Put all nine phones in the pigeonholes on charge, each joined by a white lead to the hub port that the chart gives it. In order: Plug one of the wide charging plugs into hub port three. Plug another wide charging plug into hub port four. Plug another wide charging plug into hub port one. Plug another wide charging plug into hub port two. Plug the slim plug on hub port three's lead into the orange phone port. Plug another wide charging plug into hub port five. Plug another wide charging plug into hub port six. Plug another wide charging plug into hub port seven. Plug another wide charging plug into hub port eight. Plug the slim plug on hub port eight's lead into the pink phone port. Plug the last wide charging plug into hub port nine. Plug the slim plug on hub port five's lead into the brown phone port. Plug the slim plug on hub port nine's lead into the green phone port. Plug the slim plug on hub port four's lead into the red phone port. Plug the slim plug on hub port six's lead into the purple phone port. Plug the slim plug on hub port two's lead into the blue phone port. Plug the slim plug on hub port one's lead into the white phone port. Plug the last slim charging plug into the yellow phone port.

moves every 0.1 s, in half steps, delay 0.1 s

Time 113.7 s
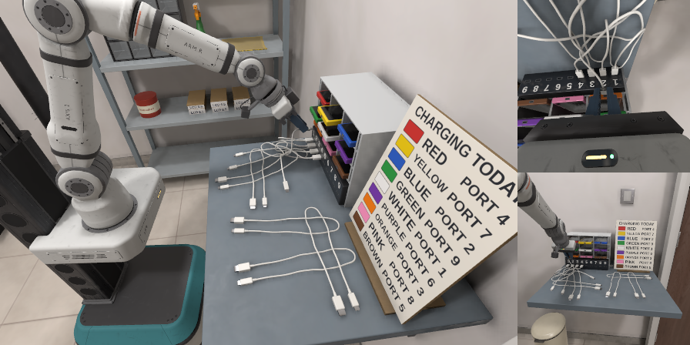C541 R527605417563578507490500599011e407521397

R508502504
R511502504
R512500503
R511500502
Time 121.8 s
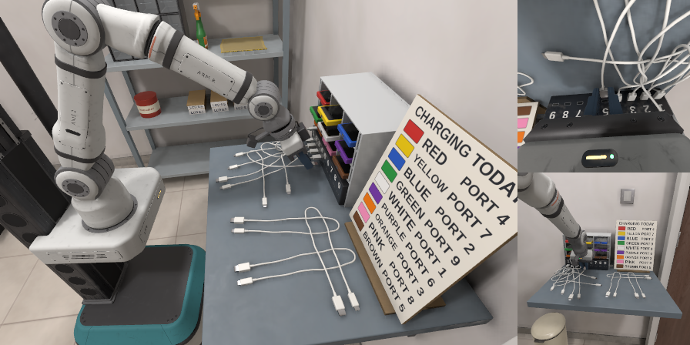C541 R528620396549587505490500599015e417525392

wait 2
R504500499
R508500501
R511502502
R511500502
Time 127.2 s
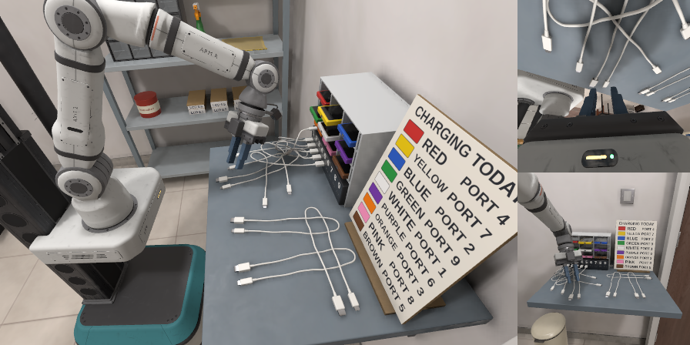C541 R473614390458587473554500416026e414524395

R478532501500532500500
R494526502
hold
hold
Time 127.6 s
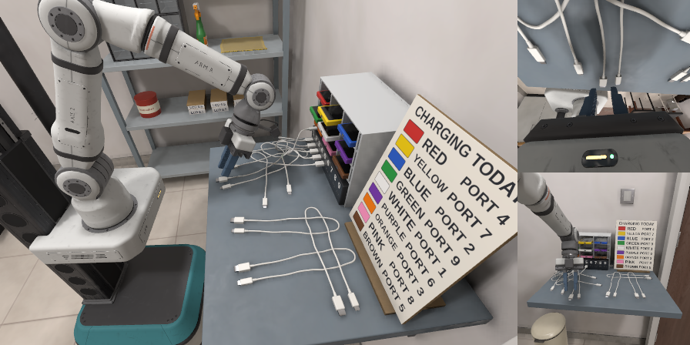C541 R469619390453587483534500406026e415524394

hold
R503510500500498500497
R503518500
R503526500501498502500
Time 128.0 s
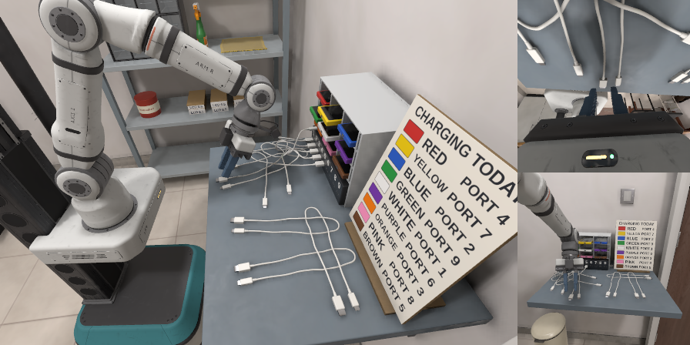C541 R469620390453587483535500406023e416525394

R503526500
R500522500500498500500
R500514500
hold
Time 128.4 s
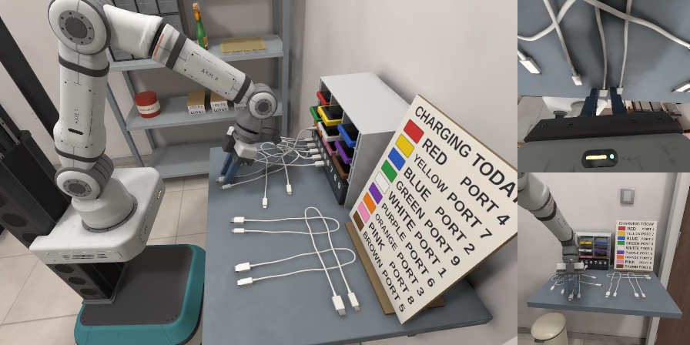C541 R469625390453586482536500407023e418526395

hold
R500502500500500500477
hold
hold
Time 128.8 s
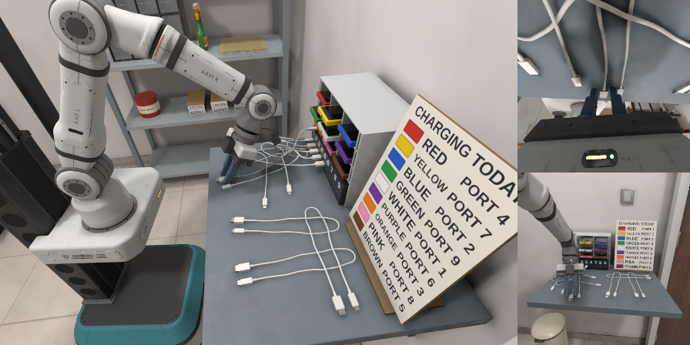C541 R469625390453586482536500407015e418526395

hold
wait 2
R493488498
R485472494
R472442489
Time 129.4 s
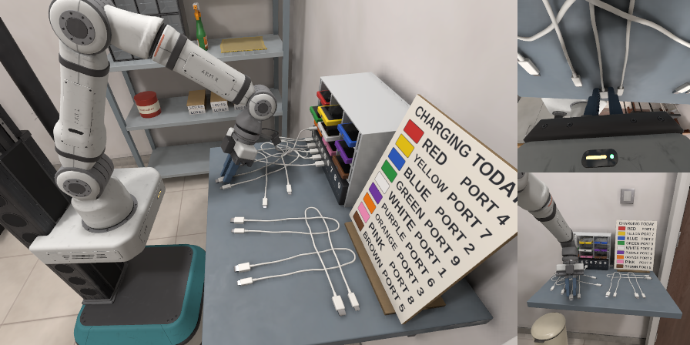C541 R468624390453586482536500407015e416525394

R464422485500498500500
R462410483500486500500
R469416486500468500500
R493448490498440501500
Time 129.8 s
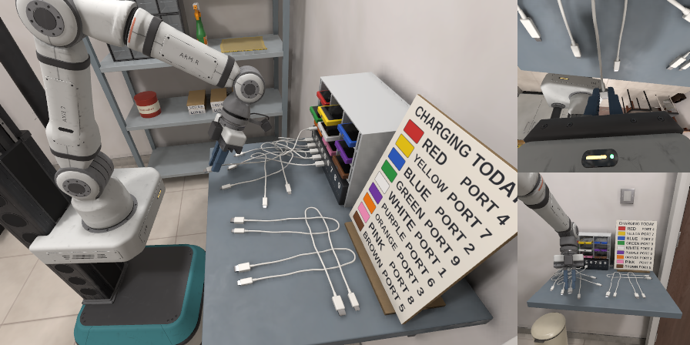C541 R462608387455587480542500409015e402520393

R516484495498416501500
R533504500498402501500
R534506502500400500500
R534506502500400500500
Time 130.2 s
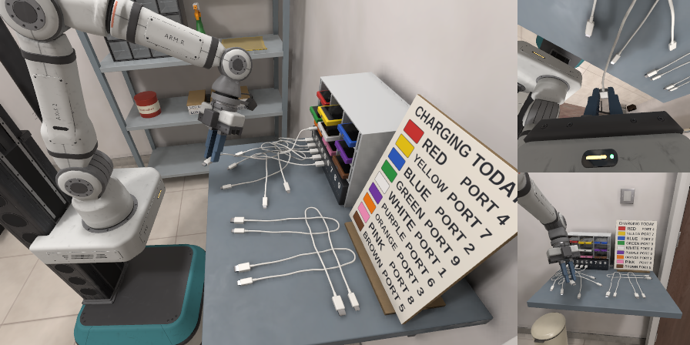C541 R465605386474586457585500448015e396518395

R537506502500400500500
R536506505500398500500
R535506506502398499500
R535506506500400497500
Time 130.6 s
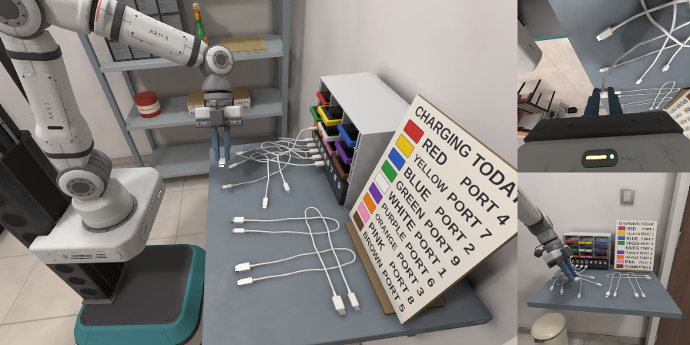C541 R472606387508587451599501516015e385516394

R536504508499400498500
R542506509500400500500
R552508509500402500500
R575510503499412498500
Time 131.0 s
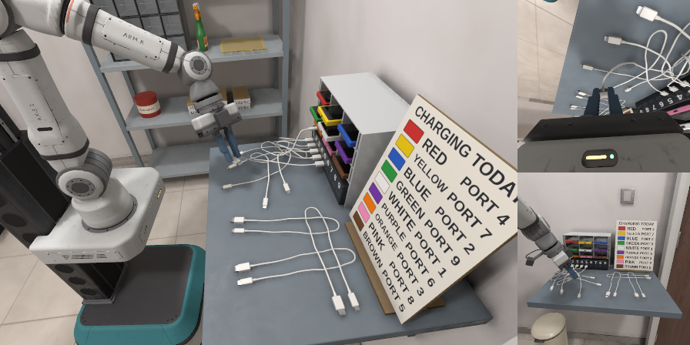C541 R480608388538587468565500576015e377516392

R597512499499424498500
R614512494499440498500
R615512493499450498500
R614512494499456498500
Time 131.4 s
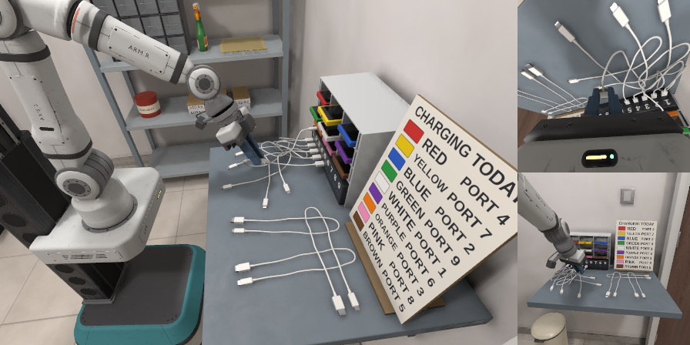C541 R500610388549587490520500598015e392517392

R612516495500458500500
R603526497500464500500
R588538501499474498500
R562538503499486498500
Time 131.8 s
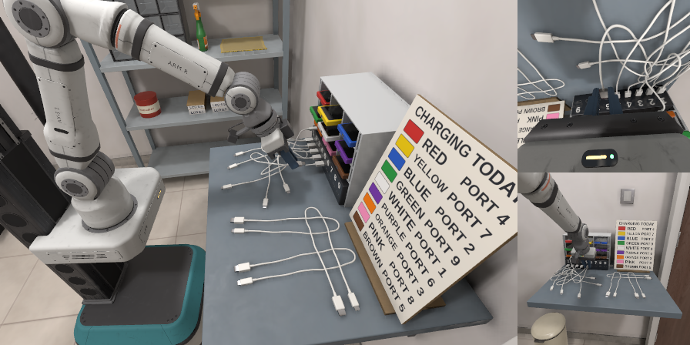C541 R522615388550587504493499600015e412523389

R538532504
R517516502
R504506502
hold
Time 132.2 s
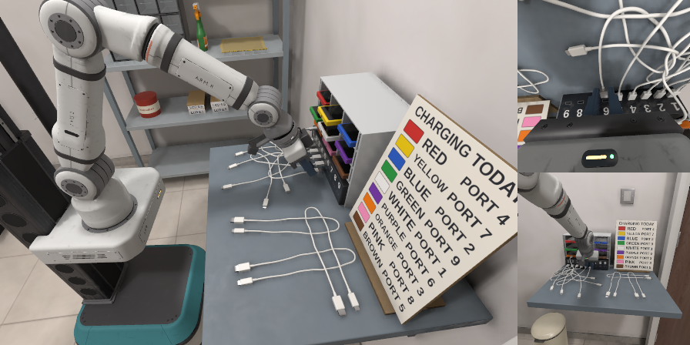C541 R529620388550586505490500599015e418526389

hold
R500500500
R504500502
R508502504
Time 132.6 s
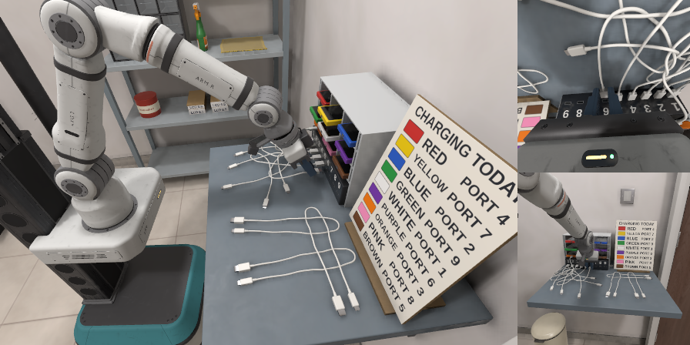C541 R529620388550586505490500599015e418526389

R511502504
R511502502
R513500500
R513498500
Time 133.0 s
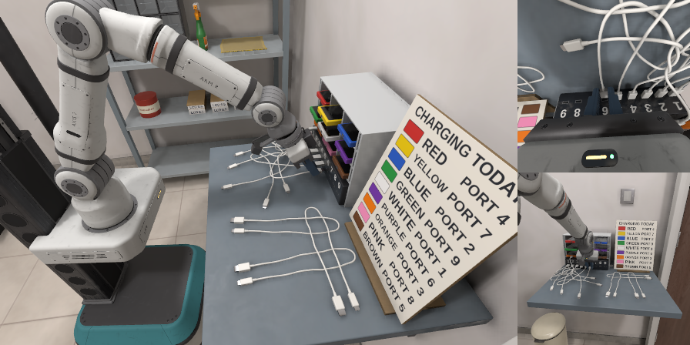C541 R532620389550587505490500599015e420527389

R511498502
R511500502
R514500502
R517500502
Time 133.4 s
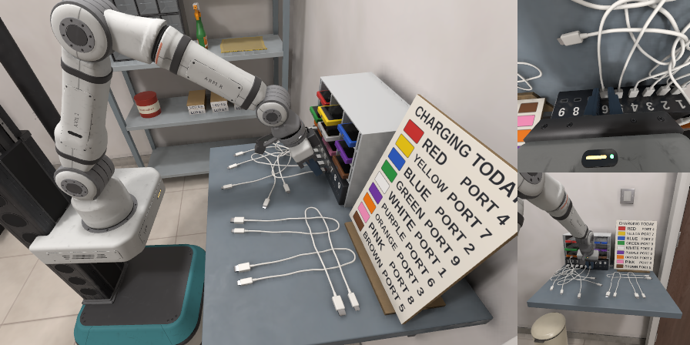C541 R533620389549587505490500599015e422528389

R518500504
R520500503
R522500503
R522500503
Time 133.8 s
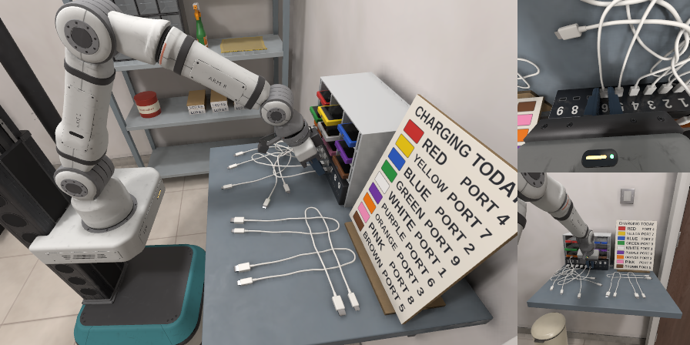C541 R535620389548587505490500599015e424529389

hold
R503502500499500498500
R503502500500500497500
hold
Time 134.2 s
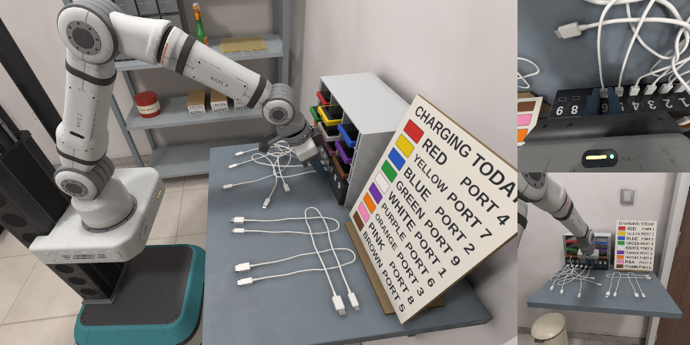C541 R535620389548588505490500599015e424528389

hold
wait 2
R500500500
hold
hold
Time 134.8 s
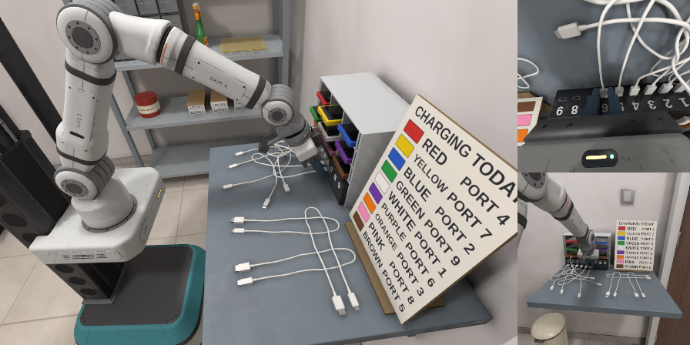C541 R535620389548587505490500599015e423528389

hold
R500500500500500500510
R500500500500500500506
hold
hold
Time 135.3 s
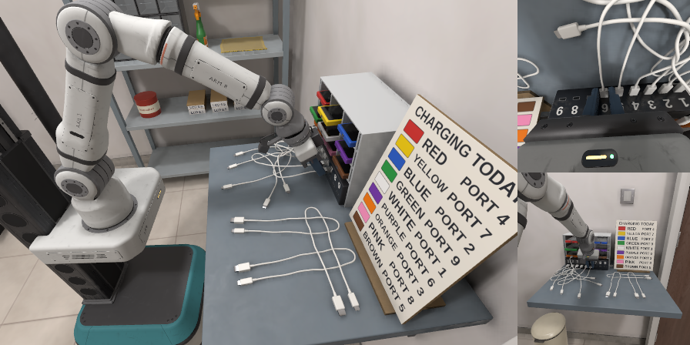C541 R535620389549587505490500599022e424528389

R500498503
R493486500500500497500
R483472498500504497500
R469464486500528497500
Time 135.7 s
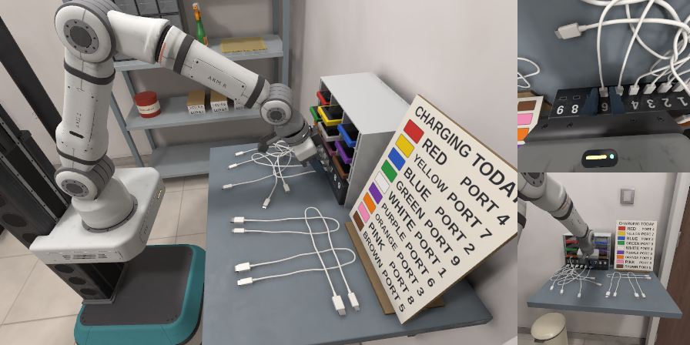C541 R534618389550587505491500600021e421527389

R456470475500552500503
R454478469500568500500
R456490468500574500500
R460498467500578500500
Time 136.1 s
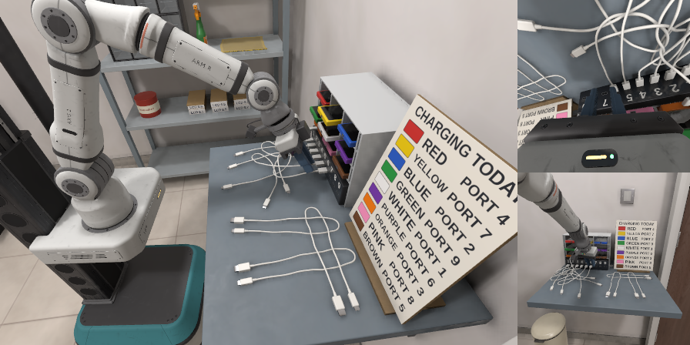C541 R525613383547587484532500595024e413523392

R455502464501588502500
R449500459503600500500
R446500455500606500500
R442502456500608500500
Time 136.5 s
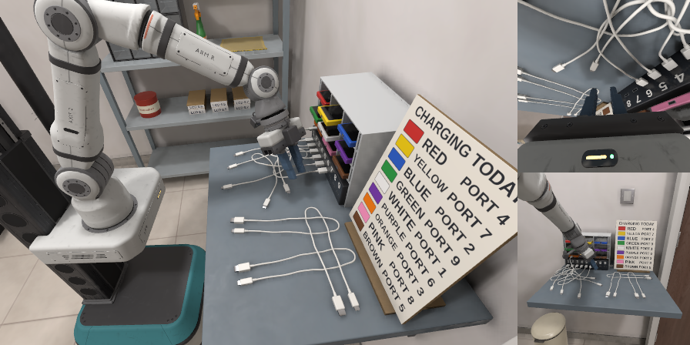C541 R515613375527587458584500555024e415524394

R441502459500608500500
R440502460500608500500
R440500460500608500500
R441502462501608502500
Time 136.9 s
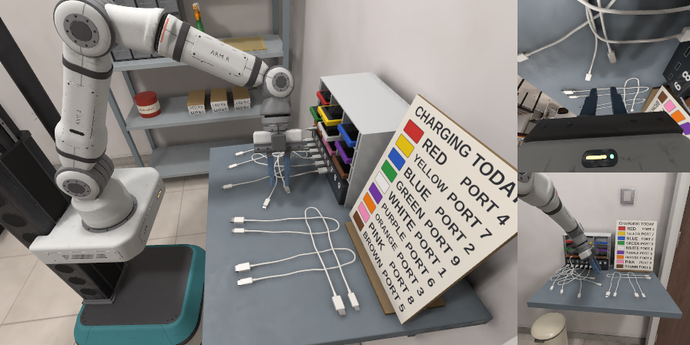C541 R503613367491586451598500482024e422528393

R441502462501606502500
R442500466500606500500
R442500466500606500500
R443500468500606500500
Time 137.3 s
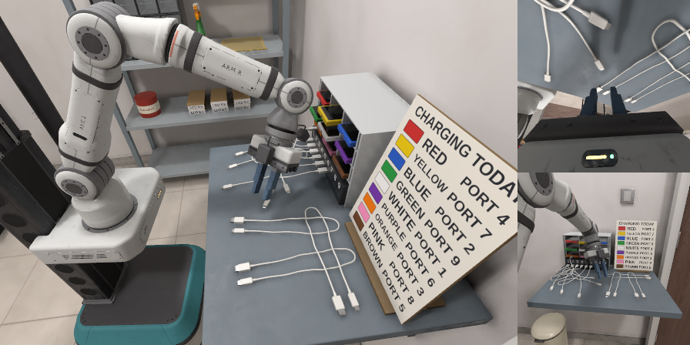C541 R491613360460587470559500420024e428531386

R447506467500604500500
R451510472500598500500
R466522478500568500500
R484532489500534500500
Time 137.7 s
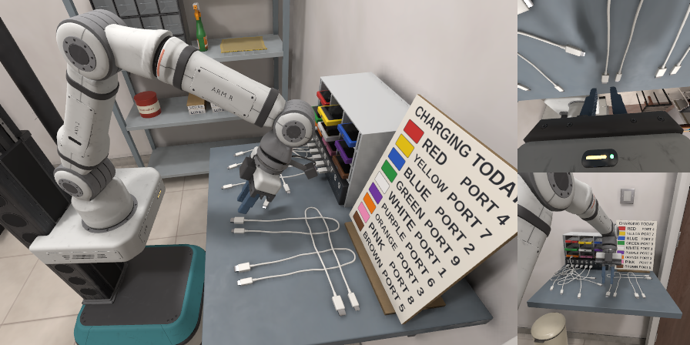C541 R482616354450587501499500400024e428532377

R494528499500510500500
R498514501
hold
hold
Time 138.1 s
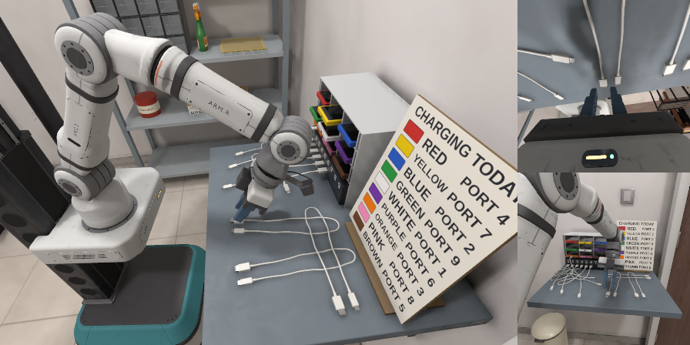C541 R481619354450587503494500400024e428533376

R502508499500500500497
R502518499
R502526499500498500500
R502524499
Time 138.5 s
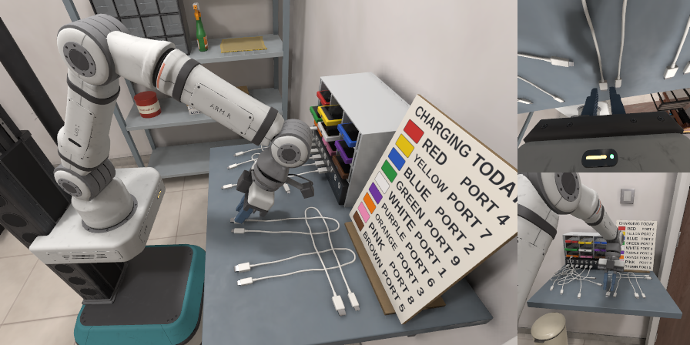C541 R481622353450587503494500400021e430534375

R500520500
R500514500
R500508500
hold
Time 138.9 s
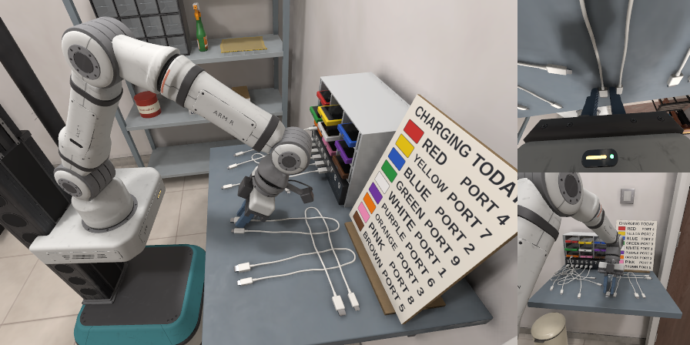C541 R481625353450587503495500400021e431534375

R500502500500500500479
hold
hold
hold
hold
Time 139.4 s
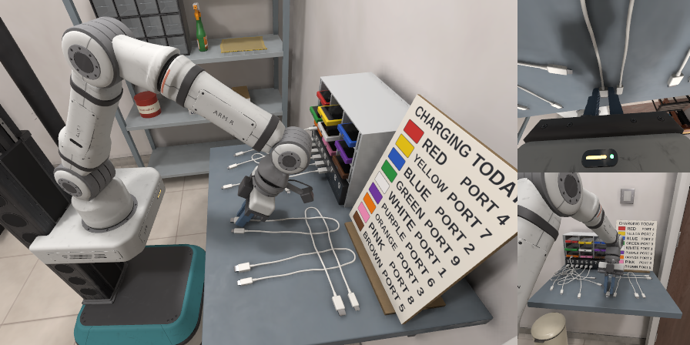C541 R482625354450587503495500400015e431534375

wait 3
R500486500
R501468502500498500500
R505442504500484500500
R513432508500464500500
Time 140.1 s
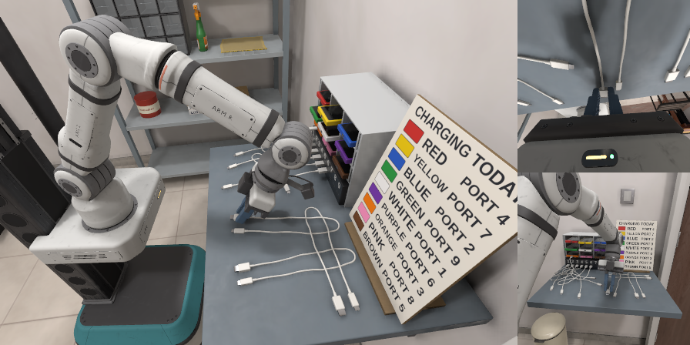C541 R482619354450587501499500400015e429533376

R528448514500436500500
R537478519498412501500
R544498522498400501500
R545500523500396500500
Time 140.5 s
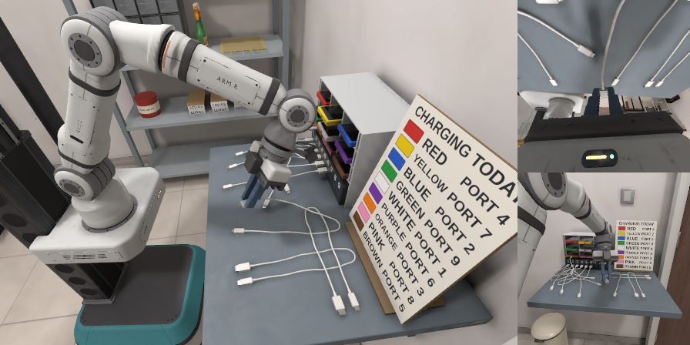C541 R489613357457586474552500414015e428531384

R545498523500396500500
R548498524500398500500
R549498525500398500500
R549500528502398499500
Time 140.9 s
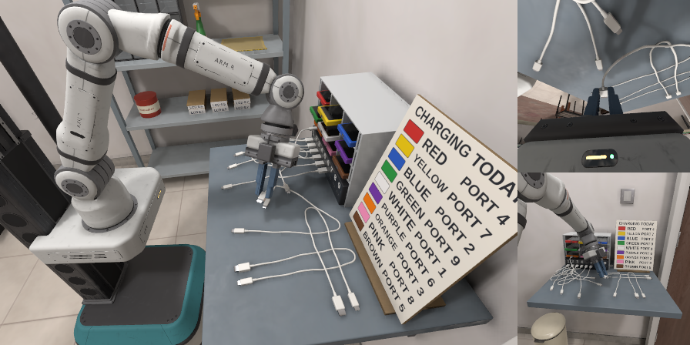C541 R499613362485586452596501471015e422527391

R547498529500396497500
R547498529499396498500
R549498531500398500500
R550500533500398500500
